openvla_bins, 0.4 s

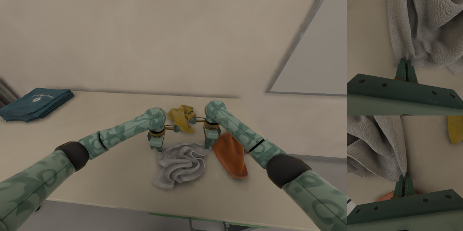R 171 157 598, -2 87 49, 10 -48 87, 4. L -68 167 584, 1 77 64, -10 64 -76, 4. Base. Head 7 40. Camera 1339, 0 -77 -64

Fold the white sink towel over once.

128 123 121 135 124 125 4 127 120 124 125 123 126 8 128 128 128 128 128
